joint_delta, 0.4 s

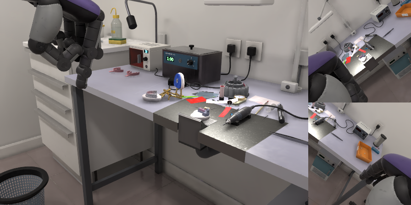R joints 99 22 -53 110 56 -117 67, 757 -108 183, 0 0 -100, 100 0 0, 168, tips 26 -18 216, 37 182 218, 7 183 219, -22 184 213, -49 181 180. L joints 86 54 -34 116 64 -106 41, 760 446 187, 4 2 -100, -100 1 -4, 0, tips 37 -77 141, 30 -83 218, 10 -76 130, -18 -70 116, -39 -68 104. Torso joints 204. Camera 474 -143 352, 61 72 -33, 76 -65 -1

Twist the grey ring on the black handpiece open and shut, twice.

R500500500500501500500500 L483468462461397621487500t500500500i500500501m500500500r500500500l500500500
